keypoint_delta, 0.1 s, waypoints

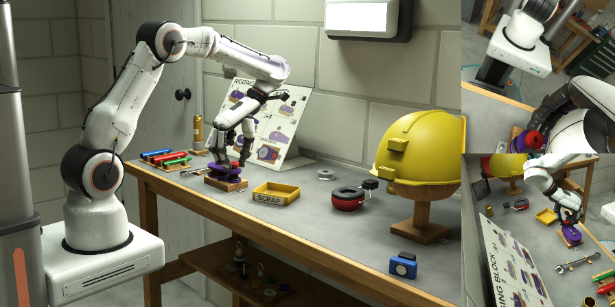R 7 449 1559, 0 100 0, -93 0 -36, 24, tips 21 44 177, 34 89 179, 9 89 179, -14 57 94, -31 56 85. Base. Camera 533, 0 26 96, 100 1 0

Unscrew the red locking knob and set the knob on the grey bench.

R500500500485500495515501507t501510497i499493498m500493497r500500497l501500497 B500500500
